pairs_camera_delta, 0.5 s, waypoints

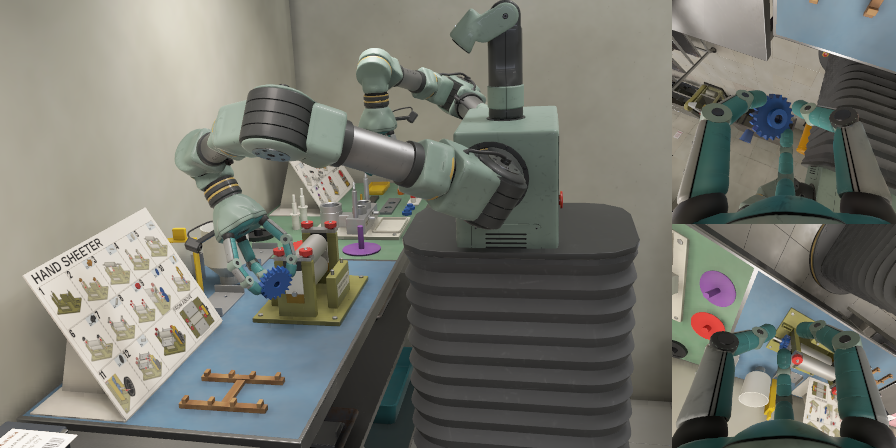R 106 -134 1854, 7 96 28, -25 29 -92, 30, tips 0 -19 147, 21 13 147, -21 12 147. L -109 90 1271, 49 86 -13, -27 30 92, 42, tips 0 19 146, 31 -13 149, -31 -13 149. Base. Camera 669, -7 -96 -28

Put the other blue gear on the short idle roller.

R: position x=-1 y=+0 z=-2 rotation rx=-0.1 ry=+0.0 rz=+0.0 grip=-1 thumb thumb_x=+0 thumb_y=+0 thumb_z=+0 index index_x=+0 index_y=+0 index_z=+0 middle middle_x=-1 middle_y=+0 middle_z=-1 | L: position x=-1 y=+1 z=-2 rotation rx=+0.1 ry=-0.3 rz=-0.3 grip=-15 thumb thumb_x=+0 thumb_y=-1 thumb_z=+0 index index_x=-14 index_y=+1 index_z=-3 middle middle_x=+14 middle_y=+2 middle_z=-3 | base forward=+4 left=-24 turn_left=-6.0
